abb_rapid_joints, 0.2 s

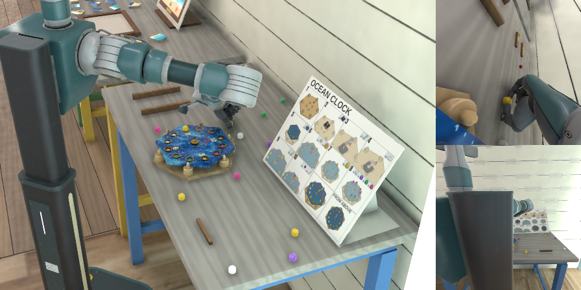R joints 52 83 -90 123 10 -48 47, 440 -353 3, 17 -46 -87, 93 37 -1, 5, tips 18 32 106, 18 60 108, 7 45 63, -10 42 56, -22 42 51. Torso joints 739. Base. Camera -1153 -984 1049, 77 33 -55, 40 -92 0
MoveAbsJ [51.9,83.0,-89.7,122.6,9.8,-48.4,47.2], vmax, fine, tool0;
g_MoveTo 5.2;
Set_thumb [17.7,32.2,106.4];
Set_index [18.1,59.7,108.1];
Set_middle [6.8,45.1,62.8];
Set_ring [-10.4,42.1,55.9];
Set_little [-22.0,41.6,50.7];
Set_torso [738.9];
Set_base [0.0,0.0,0.0];

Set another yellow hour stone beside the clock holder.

MoveAbsJ [51.9,82.8,-89.7,122.4,9.9,-48.8,47.5], vmax, fine, tool0;
g_MoveTo 3.4;
Set_thumb [17.7,32.2,107.3];
Set_index [18.1,58.7,108.1];
Set_middle [6.8,44.4,62.5];
Set_ring [-10.6,42.4,55.8];
Set_little [-21.7,41.6,50.5];
